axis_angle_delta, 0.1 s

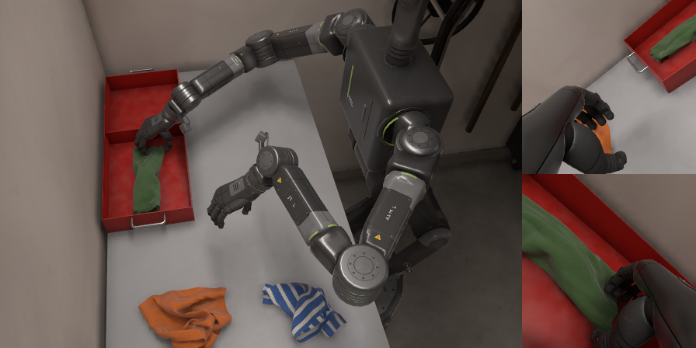R 620 -224 21, 9 1 -100, 99 6 9, 54, tips 14 11 124, 21 80 126, 4 81 125, -13 81 121, -26 82 111. L 426 171 192, 0 0 -100, -100 3 0, 47, tips 15 -16 124, 21 -78 125, 4 -78 125, -13 -78 122, -28 -80 110. Base. Camera 488 869 1234, -12 -61 -79, -98 18 0

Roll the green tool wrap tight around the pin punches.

right position: 0.2 0.0 -0.2; rotation: -0.13 -0.99 -0.04 1.1; gripper: 3.4; thumb: 0.1 0.5 0.0; index: 0.0 -0.5 0.0; middle: 0.0 -0.5 0.0; ring: 0.0 -0.5 0.0; little: -0.1 0.4 -0.1
left position: 0.0 0.0 0.0; gripper: 4.7; thumb: 0.0 0.0 0.0; middle: 0.0 0.0 0.0; ring: 0.0 0.0 0.0; little: 0.0 0.0 0.0
